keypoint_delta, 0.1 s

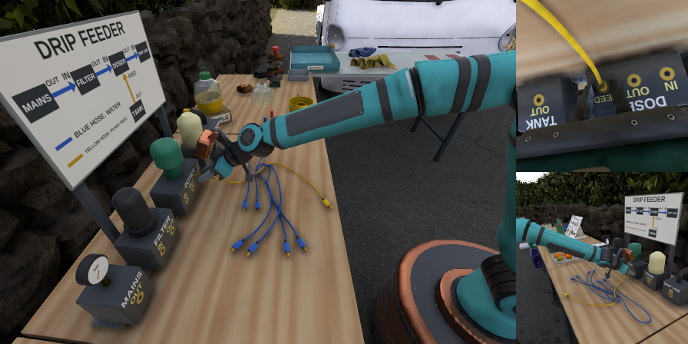R -193 475 566, -79 60 9, -12 0 -99, 30. Camera 1308, -2 64 77, 100 4 0

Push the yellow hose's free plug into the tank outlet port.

R521481505494500483503500482
